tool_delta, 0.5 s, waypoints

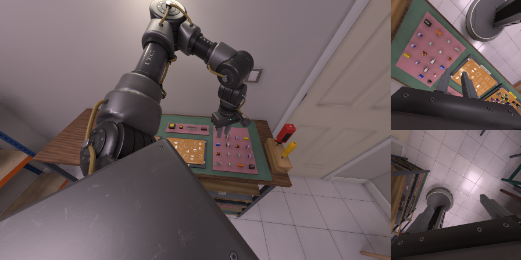R 585 304 -203, 0 100 0, 59 0 -81, 110. L 122 441 395, 0 100 -1, -93 -1 -38, 27. Base. Head 54 47. Camera 689, 0 73 69, 100 0 0

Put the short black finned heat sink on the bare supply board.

R500500500 L356479579501500428500 B500500500 E499500
